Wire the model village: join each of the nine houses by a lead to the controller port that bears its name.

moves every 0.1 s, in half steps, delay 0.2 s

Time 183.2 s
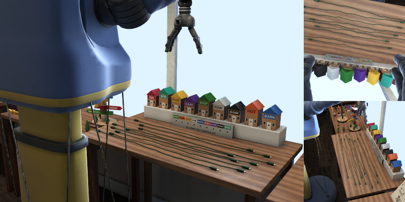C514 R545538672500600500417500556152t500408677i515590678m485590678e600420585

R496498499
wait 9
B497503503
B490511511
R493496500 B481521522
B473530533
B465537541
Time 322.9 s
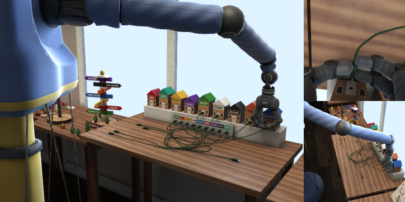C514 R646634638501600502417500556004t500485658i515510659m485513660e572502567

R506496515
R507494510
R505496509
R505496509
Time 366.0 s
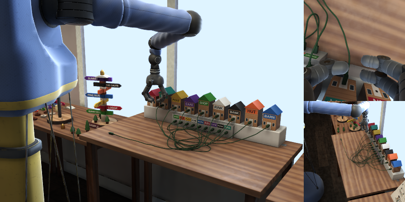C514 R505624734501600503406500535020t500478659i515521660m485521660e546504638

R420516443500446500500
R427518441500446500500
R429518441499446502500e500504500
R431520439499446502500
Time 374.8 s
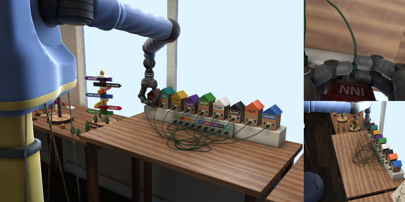C514 R502634762500600500416500554004t500485658i515510659m485512660e523514661

Rt500477504i500525503m500521502
R496490495t500483502i500516502m500521502
R491476488t500490500
R481460478t500495499i500502500m500504500
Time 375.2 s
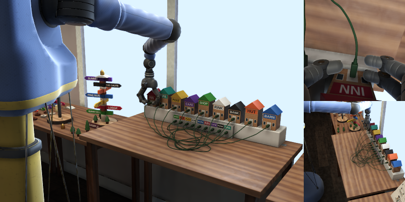C514 R502634762500600500416500554043t500465661i515531661m485530661e523514661

R464454455t500501500m500498500e525466487
R444458429498502499500t500504500m500496500e535458474
R433468413e536452472
R427482404500502500500t500503499e536466467
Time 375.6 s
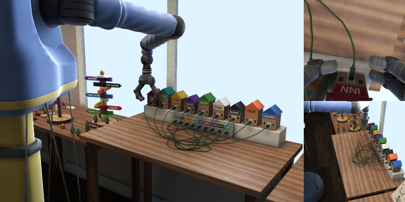C514 R495625753501600501416500554053t500460661i515535662m485537662e530506656

R428488400499504502500e533484467
R431488396499504502500
R431490396500504500500e525484474
R434486396500504500500e517474481
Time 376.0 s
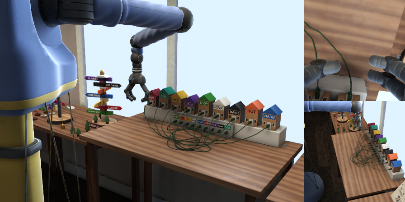C514 R480622732501600502417500556050t500463660i515535662m485536662e538501648

R432486395497504500500e519484479
R432488395497506500500e513502483
R432490395e511494489
R434486399500504500500e503470500
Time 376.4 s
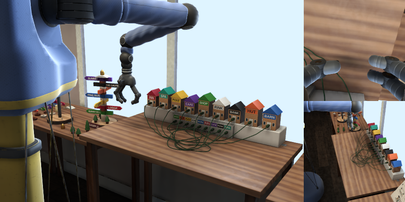C514 R467620710502600503419500559050t500463660i515535662m485536662e542497644

R434488396e500476503
R434484399499504502500e495492504
R442490408e492496507
R453490423
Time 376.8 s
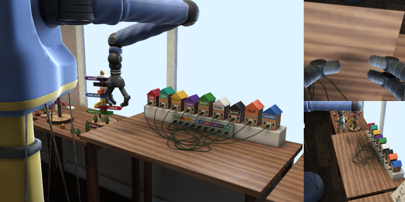C514 R453618688502600504421499561050t500463660i515535662m485536662e542493645

R464492445498500499500
R475492463e489474517
R485496481e490472513
hold
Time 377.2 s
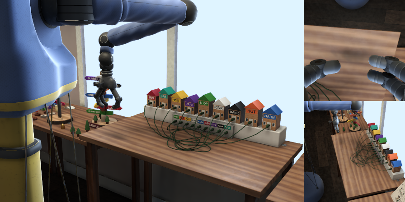C514 R446616676503600504421500562050t500463660i515535662m485536662e539490648

hold
hold
hold
hold
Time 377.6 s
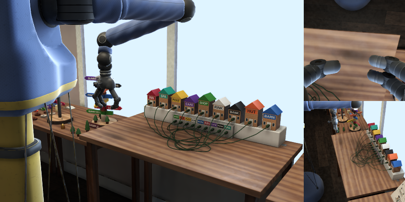C514 R445616675502600503421500562050t500463660i515535662m485536662e538489649

hold
hold
hold
hold
hold
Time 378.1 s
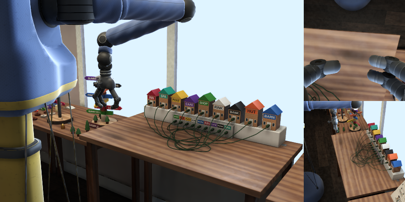C514 R445616675502600503421500562050t500463660i515535662m485536662e538489649

hold
R497498498
hold
hold
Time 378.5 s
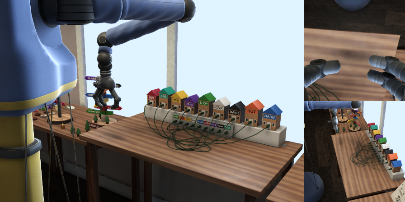C514 R445616675502600503421500562050t500463660i515535662m485536662e538489649

hold
hold
hold
hold
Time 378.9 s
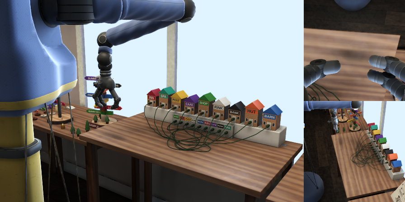C514 R445616675502600503421500562050t500463660i515535662m485536662e538489649

done
